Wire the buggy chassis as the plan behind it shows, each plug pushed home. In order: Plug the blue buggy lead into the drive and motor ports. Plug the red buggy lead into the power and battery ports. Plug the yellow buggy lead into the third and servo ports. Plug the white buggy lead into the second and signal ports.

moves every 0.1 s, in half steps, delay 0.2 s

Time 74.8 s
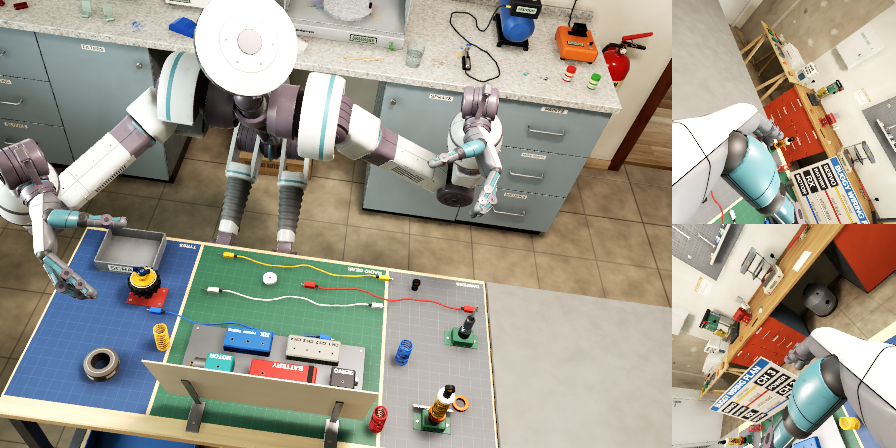C548 R412732431596520480473542414119t521486652i530630654m506630655e338809520 L592731492428519433431468565119t521513652i530370654m506370654e627820586

hold
R500496500 L500498500
R500488500e498488502 L500490500e500492498
R500478502e497476505 L500480502e500482498
R500470502e496468507 L500470502e500474498
R500464502e498460508 L500464502e500466498
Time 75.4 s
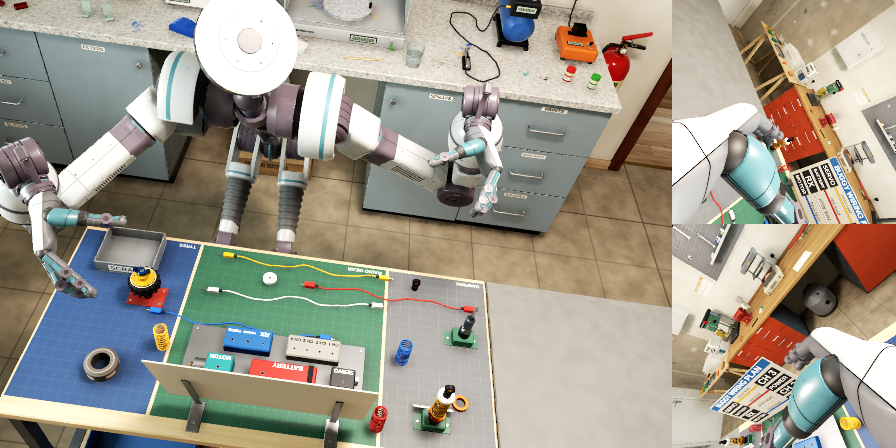C548 R412730431596520480473542414119t521486652i530630654m506630655e338808520 L592730492428519433431468565119t521513652i530370654m506370654e627819586

R500454502e499452506 L502456502e502458498
R500446502e499446504 L500448500500500500500e505450495
R500442500e498442500 L500442500e508444492
R500448500e500448502 L500446500e506450493
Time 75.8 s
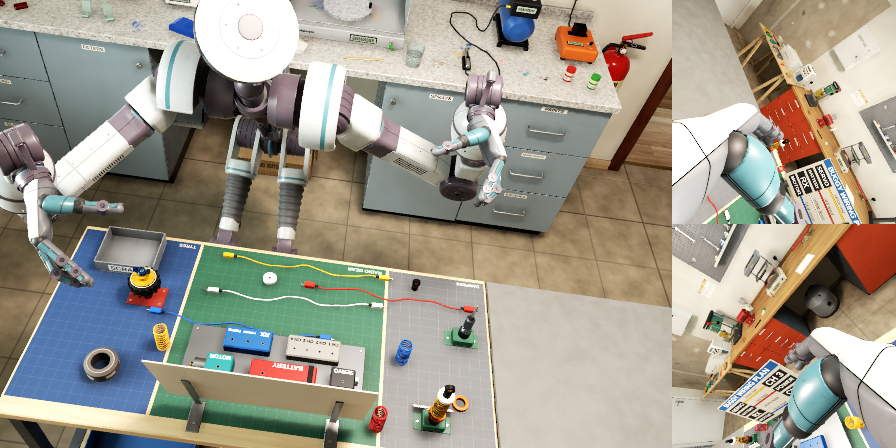C548 R412721431596520480473542413119t521486652i530630654m506630655e338799521 L592721493428519433431468565119t521513652i530370654m506370654e628812585

R500452500498500500500e499452504 L500452500e503454497
R500454500e499454504 L500456500e500458498
R500456500e499454504 L500458500e500462498
R500458500e501454504 L500458500498500500500e500460498
